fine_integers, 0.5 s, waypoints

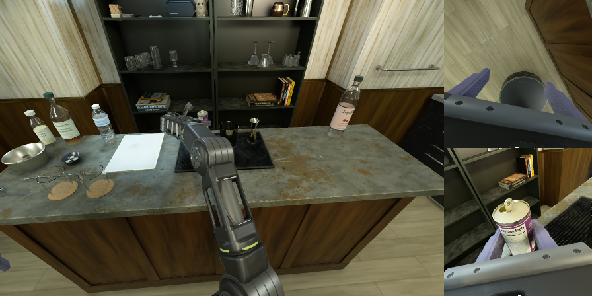R 651 -651 104, 18 -89 -41, -98 -20 1, 52. L 549 198 84, 0 0 -100, 0 -100 0, 110. Camera 30 -67 577, 51 -61 -61, -76 -65 0
65061,-65078,10401,16904,-13724,10910,5203,54945,19760,8432,-31404,0,42,11000

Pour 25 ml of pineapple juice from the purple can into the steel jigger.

59076,-71366,15361,20603,-11171,10527,4289,54949,19776,8428,-31409,-2,11,11000
